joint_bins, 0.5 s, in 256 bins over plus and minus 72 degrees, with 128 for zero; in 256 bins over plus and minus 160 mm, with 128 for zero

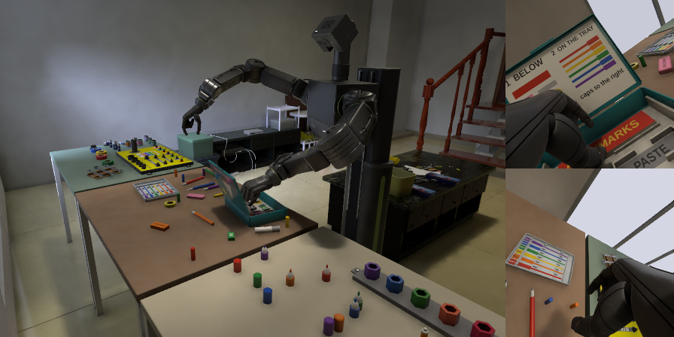R joints 118 40 -123 93 80 -55 61, 616 -203 216, -4 0 -100, 100 -6 -4, 22, tips 12 16 104, 13 63 105, 5 37 62, -9 34 55, -18 33 50. L joints 77 55 -119 131 -4 -77 123, 463 179 42, 37 -11 -92, -91 -24 -33, 18, tips 12 -18 104, 13 -60 105, 5 -37 56, -8 -35 50, -18 -35 45. Torso joints 658. Base. Camera 671 1233 517, -21 -93 -31, -98 22 0

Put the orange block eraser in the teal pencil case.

128 128 128 128 128 128 128 71 128 128 128 128 128 128 128 128 128 128 128 128 128 128 128 168 163 134 143 183 152 77 61 128 128 128 128 127 128 128 128 131 128 129 131 129 129 130 127 128 128 128
